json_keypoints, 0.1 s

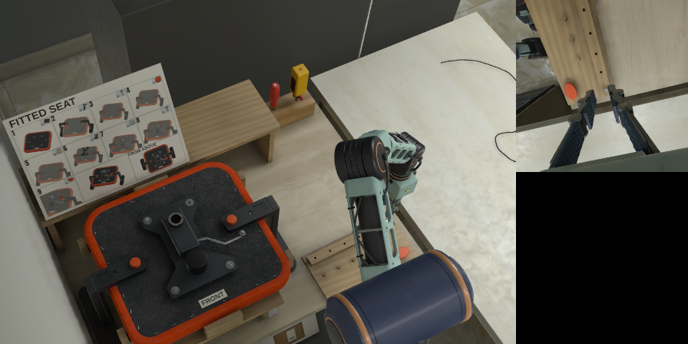R 410 -301 154, -1 0 -100, 100 0 -1, 26. Base. Camera -265 526 1865, 46 -27 -84, -47 -88 3
{"arm": {"points": [410.7, -301.2, 273.8, 386.8, -300.7, 154.0, 432.5, -300.6, 153.6]}, "base": [0.0, 0.0, 0.000]}

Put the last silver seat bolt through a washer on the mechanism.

{"arm": {"points": [410.0, -325.5, 233.8, 387.0, -325.8, 113.8, 432.6, -325.6, 113.8]}}
